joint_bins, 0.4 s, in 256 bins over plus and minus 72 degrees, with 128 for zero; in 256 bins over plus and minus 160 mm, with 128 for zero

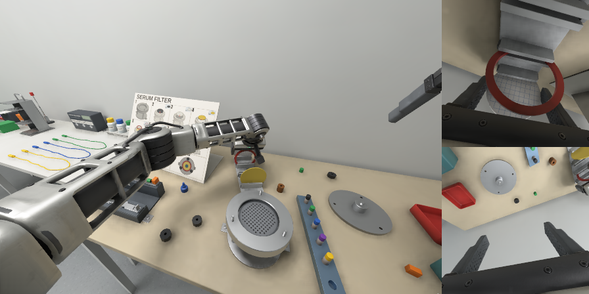R joints 116 55 -75 111 -93 99 -119, 460 -241 315, 58 -2 -82, 11 99 5, 97. L joints 83 11 -85 60 -131 79 74, 661 104 55, 53 22 -82, -38 93 0, 89. Torso joints 310. Base. Head 19 32. Camera 125 29 406, 81 27 -52, 32 -95 0

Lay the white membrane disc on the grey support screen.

128 128 128 128 128 128 128 225 134 128 131 130 131 134 126 199 128 128 128 128 128 128
